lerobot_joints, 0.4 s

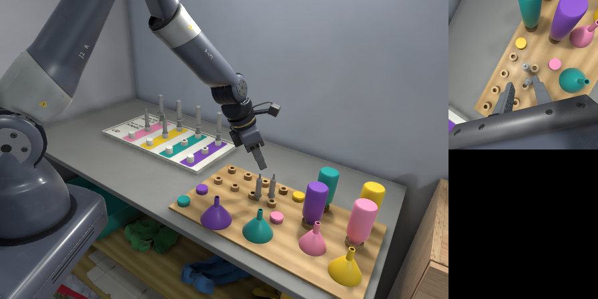R joints 46 46 90 -26 23 -134, 407 -415 903, 15 -40 -90, -94 -34 0, 36. Torso joints 535. Base. Camera -334 -432 1326, 87 14 -47, 18 -98 4
{"j1.pos": 46.0, "j2.pos": 45.5, "j3.pos": 90.2, "j4.pos": -26.1, "j5.pos": 22.9, "j6.pos": -133.8, "grip.pos": 32, "t1.pos": 534.9, "forward.pos": 0.0, "left.pos": 0.0, "turn_left.pos": 0.0}

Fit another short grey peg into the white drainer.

{"j1.pos": 46.5, "j2.pos": 46.9, "j3.pos": 89.8, "j4.pos": -27.9, "j5.pos": 22.4, "j6.pos": -132.3, "grip.pos": 32, "t1.pos": 534.9, "forward.pos": 0.0, "left.pos": 0.0, "turn_left.pos": 0.0}
